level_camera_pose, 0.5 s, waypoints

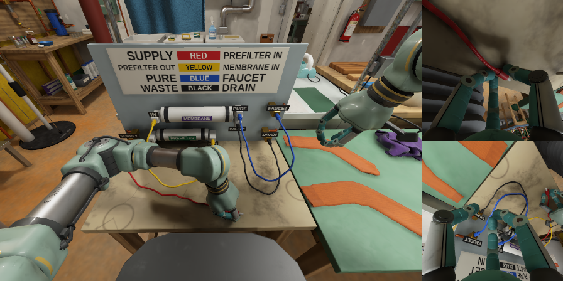R 315 289 335, -15 95 27, -97 -9 -22, 19, tips 0 -35 147, 7 4 147, -7 4 147. L 59 515 226, 27 96 -9, 40 -3 91, 13, tips 0 30 147, 3 -2 146, -9 -3 148. Base. Head 0 41. Camera 529, 0 66 75, 100 0 0
R579572334485595527403491478019t500500500i500500500m500500500 L515629306527596491540497591013t500500500i500500500m500500500 B500500500 E500500

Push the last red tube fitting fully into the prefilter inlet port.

R579572334485595526403491478018i499500500m501500500 L515628307526596491540497591000t500493499i495502498m510504495
